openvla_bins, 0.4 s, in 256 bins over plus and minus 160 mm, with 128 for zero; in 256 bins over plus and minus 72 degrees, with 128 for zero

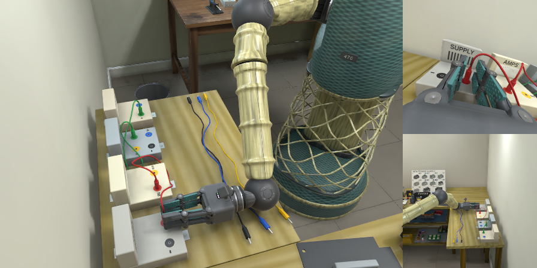R -74 186 716, -97 18 -19, -26 -65 72, 22. Base. Camera 688, 0 -73 -68

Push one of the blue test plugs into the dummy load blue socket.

163 114 132 130 129 126 50 128 128 128
